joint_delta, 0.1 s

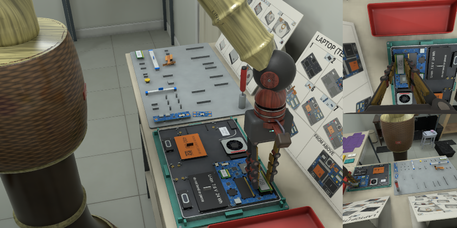R joints 31 49 36 53 0 41 -126, 637 -361 901, 0 0 -100, -100 -9 0, 29. Torso joints 411. Camera 384 -1005 1539, 6 82 -56, 99 -10 -5

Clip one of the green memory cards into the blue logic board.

R499502503500497491498494
